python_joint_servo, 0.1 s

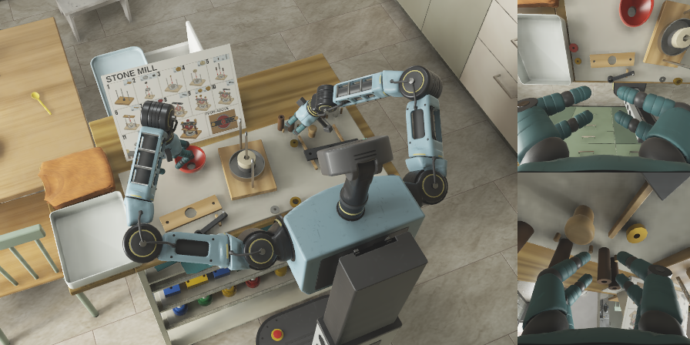R joints 121 25 -143 97 -80 28 125, 574 -112 64, 40 22 -89, -49 87 0, 35, tips 18 -26 131, 19 25 131, -19 26 131, -19 -25 131. L joints 125 73 -95 104 -72 115 -55, 401 360 300, 0 0 -100, 0 -100 0, 28, tips 19 23 110, 19 -22 109, -19 -22 109, -19 22 109. Torso joints 716. Base. Camera -529 487 1649, 51 -21 -83, -38 -92 1
right.servo_j([2.109, 0.430, -2.493, 1.701, -1.397, 0.488, 2.181])
right.gripper.move(0.035)
right.move_thumb(0.018, -0.026, 0.131)
right.move_index(0.019, 0.025, 0.131)
right.move_middle(-0.019, 0.026, 0.131)
right.move_ring(-0.019, -0.025, 0.131)
left.servo_j([2.183, 1.278, -1.650, 1.813, -1.260, 2.010, -0.968])
left.gripper.move(0.028)
left.move_thumb(0.019, 0.023, 0.110)
left.move_index(0.019, -0.022, 0.109)
left.move_middle(-0.019, -0.022, 0.109)
left.move_ring(-0.019, 0.022, 0.109)
torso.move(0.716)
base.move(0.000, 0.000, 0.000)

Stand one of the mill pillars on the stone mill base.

right.servo_j([2.085, 0.440, -2.472, 1.691, -1.417, 0.505, 2.187])
right.move_thumb(0.019, -0.026, 0.131)
right.move_index(0.019, 0.026, 0.132)
right.move_ring(-0.019, -0.026, 0.131)
left.servo_j([2.184, 1.276, -1.649, 1.810, -1.259, 2.012, -0.968])
left.gripper.move(0.029)
left.move_middle(-0.019, -0.021, 0.109)
